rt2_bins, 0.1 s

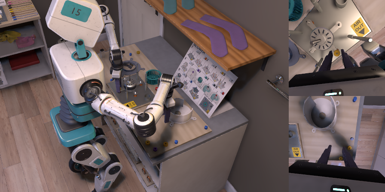R 380 -330 946, 0 0 -100, -12 -99 0, 46. L 292 83 860, 0 0 -100, -54 -84 0, 37. Base. Camera -227 -1247 2142, 34 64 -69, 89 -46 0

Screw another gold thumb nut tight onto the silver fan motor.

0 124 126 132 128 128 128 163 128 128 137 128 128 128 182 128 128 128
